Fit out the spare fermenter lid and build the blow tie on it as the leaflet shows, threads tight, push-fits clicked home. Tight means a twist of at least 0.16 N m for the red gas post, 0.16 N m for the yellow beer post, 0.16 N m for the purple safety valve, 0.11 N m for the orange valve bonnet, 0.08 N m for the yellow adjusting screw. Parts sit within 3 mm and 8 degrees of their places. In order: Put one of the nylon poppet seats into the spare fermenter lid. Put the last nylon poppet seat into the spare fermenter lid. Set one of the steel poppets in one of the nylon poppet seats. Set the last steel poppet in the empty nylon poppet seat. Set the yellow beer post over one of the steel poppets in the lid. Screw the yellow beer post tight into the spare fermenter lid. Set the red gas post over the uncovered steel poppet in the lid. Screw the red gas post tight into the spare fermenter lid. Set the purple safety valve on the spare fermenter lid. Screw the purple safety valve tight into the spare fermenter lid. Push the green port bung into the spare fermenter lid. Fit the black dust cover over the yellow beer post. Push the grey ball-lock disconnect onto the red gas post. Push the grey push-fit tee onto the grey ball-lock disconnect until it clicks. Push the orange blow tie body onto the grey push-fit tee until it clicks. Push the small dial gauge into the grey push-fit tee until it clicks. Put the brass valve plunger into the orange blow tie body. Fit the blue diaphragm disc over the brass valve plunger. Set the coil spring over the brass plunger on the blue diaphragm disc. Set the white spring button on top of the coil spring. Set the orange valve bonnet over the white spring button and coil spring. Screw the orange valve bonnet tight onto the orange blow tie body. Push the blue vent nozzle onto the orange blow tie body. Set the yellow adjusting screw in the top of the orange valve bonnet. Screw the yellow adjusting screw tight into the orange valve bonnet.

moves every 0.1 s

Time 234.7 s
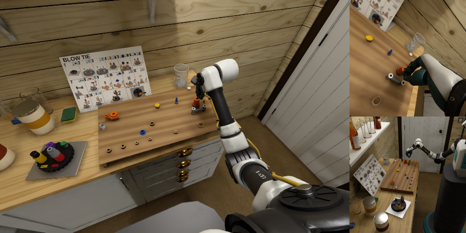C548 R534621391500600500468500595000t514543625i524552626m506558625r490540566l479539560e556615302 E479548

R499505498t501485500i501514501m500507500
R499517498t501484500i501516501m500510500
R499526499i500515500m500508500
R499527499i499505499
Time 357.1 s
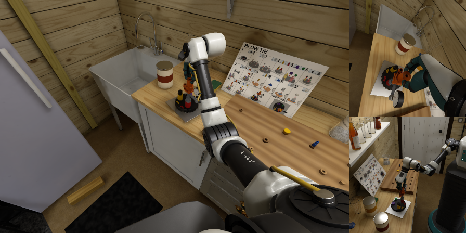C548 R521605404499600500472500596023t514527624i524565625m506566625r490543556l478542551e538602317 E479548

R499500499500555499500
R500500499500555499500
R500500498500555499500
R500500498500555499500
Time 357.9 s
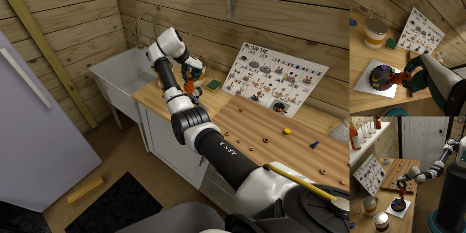C548 R521606404500600501593500536023t514527624i524565625m506566625r490543556l478542551e514587320 E479548

R499500498500533500500
R499500498499530500500
R500500498499521500500
R500499497500510500500
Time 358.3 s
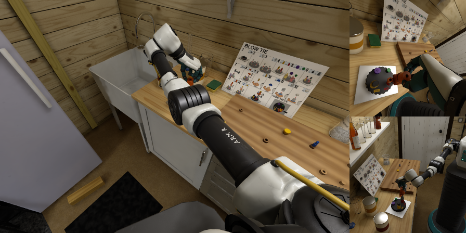C548 R521606404500600500600500502023t514527624i524565625m506566625r490543556l478542551e512572325 E479548

Rt503515496i499495498
R499500498t503517496i499494499m500491497
hold
hold
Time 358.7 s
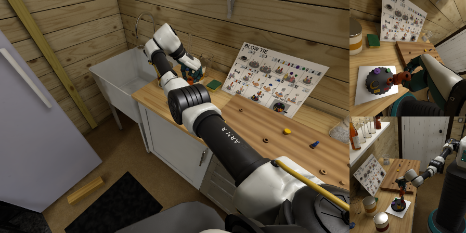C548 R521605404500600501600500501023t515527624i524565625m506566625r490543556l478542551e512571325 E479548

Rt501511497i499495499m500494498
R499500498499497500500t500503499i500499499m500499499
R499500498499486500500t500498500i500502500m500501500
R499499498500475500500t500497500i500504500m500504500
R500498498500470500500t500494500i500507500m500507500r500500501l500500501
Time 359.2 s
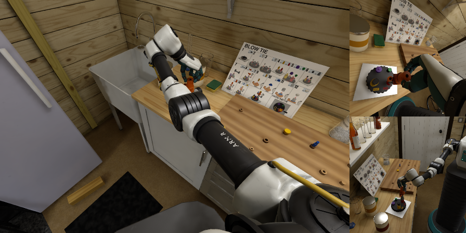C548 R521606403500600500598500518028t515525624i524567625m506568625r490543556l478542551e512579323 E479548

R500497498500465500500t500493500i500507500m500508500r500499504
R500497498500457500500t500496500i500504500m500504500r500497505l501498505
R499499498500449500500t500499500r500498506l500499503
R500498498500445500500m501499500r500499503l501497504
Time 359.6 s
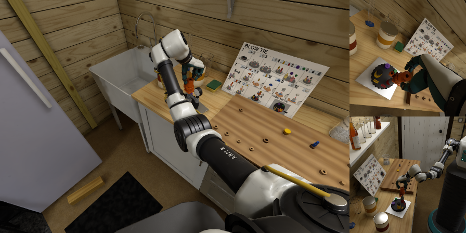C548 R521606403500600500571501570040t515519624i524574625m506575625r490540561l478540555e517595316 E479548

R500498498501443500500r500500502l501498503
R500498498501443500500r500500502
R499498499500442500500r500500502
R499497499500442500500r500500502l500501501
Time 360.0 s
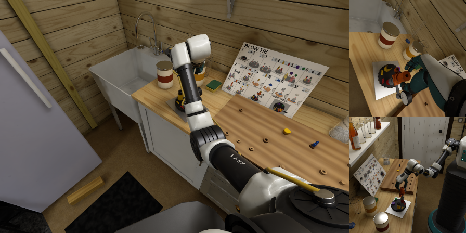C548 R521606403500600500499500600039t515520624i524574625m507574625r490540564l479538558e530603315 E479548

R499498499500442500500r500500502
R500498498500443500500l500501501
R500498498500444501500
R500497498500445501500l500500501
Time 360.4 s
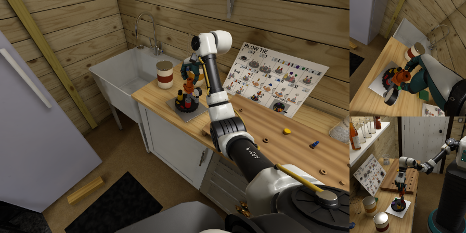C548 R521606403501600500426500567039t515520624i524574625m507574625r490540566l479539559e544597320 E479548

R499497499499449501500t500505500i500496501m500495500
R499497499499461501500
R499498498500473500500t500505500i500495500m500495500
R500498497501479500500t500504500i500493500m500495500
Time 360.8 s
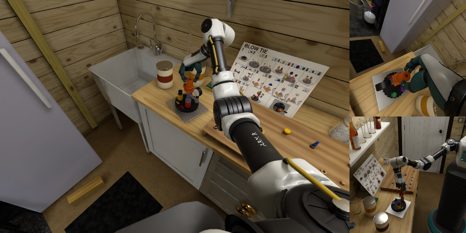C548 R521606403500600500401500516030t515524624i524570626m507569625r490540566l479539560e544582327 E479548

R500497498500480500500t500499500i500494500m500495500
R500498499500480500500i500494500m500499500
R499498498500483500500t500506499i499497499m500498499
R500498497500490499500t500513497i499494498m499495498r500500498l500500498
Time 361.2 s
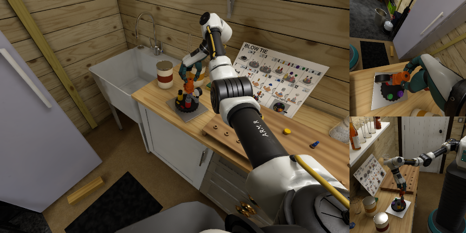C548 R521606404499600500401499489027t516524625i524565626m507566625r490540566l479539560e540568332 E479548

R500498497500500499500t501520495i499491497m499492497r500500497l501500497
R500498497501510500500t501518495i499490497r500500497
R500498497501517500500i498490497m500492497r500500497l501501497
R500498497500520500500r500500497
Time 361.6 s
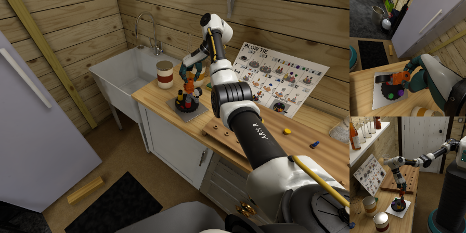C548 R521606403500600501400500498024t514526624i524565626m506565625r490540562l479539556e542575330 E479548

R499498498500520500500r500500497l500500498
R499498498500520500500r500500497l500500498
R500498498500528500500
R500499498500540500500r500501497l500501498
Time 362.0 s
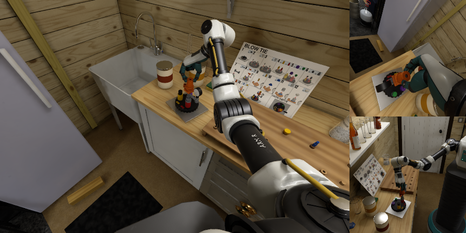C548 R521606403500600500405500530024t514526624i524565626m506565625r491540559l479540554e545587325 E479548

R499499498500550500500
R499499498500555500500
R499499498500557500500t503517496r499501499l500501499
R499499498500557500500
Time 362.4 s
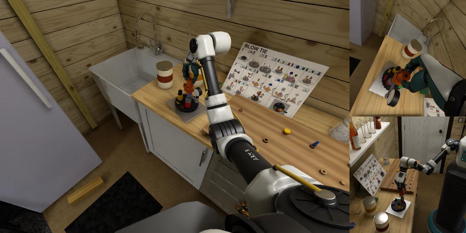C548 R521606403500600500451500587024t514526624i524565626m506565625r490541557l479541552e541601317 E479548

R498499499500558500500
R498499499500558500500r500502499
R498499498499557499500
R499499498499557499500
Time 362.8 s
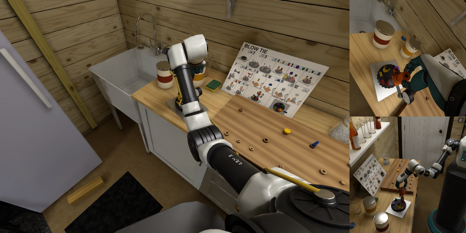C548 R521606403499600500530500595024t515526624i524565626m506565625r490543556l478541551e524602314 E479548

R499499499499557499500
R498499499499557499500
R498499499499552499500
R499498498500542499500
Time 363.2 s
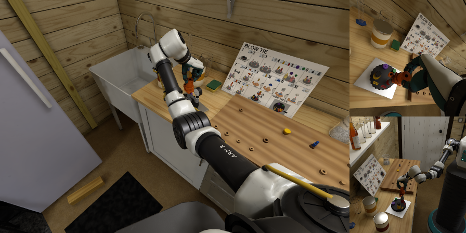C548 R521606404500600500589500546024t514526624i523565626m506565625r490543556l478541551e514589319 E479548

R499498498500534500500
R499499499500531500500
R499499499500524500500t502509498i500495499m500496498
R499498498t501500500i500501500m500499500
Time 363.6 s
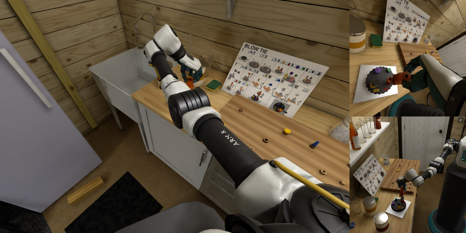C548 R521606404500600501600500504024t514526624i524565626m506565625r490543556l478541551e512573325 E479548

R499498498500495501500t500498500i500502500m500502500
R499499498500481500500t500496500i499504500m500504500
R499499498500473500500t501493500i500508500m500508500r500499502l500499502
R499498498500468500500t501495500m500507500r500497503l500499504
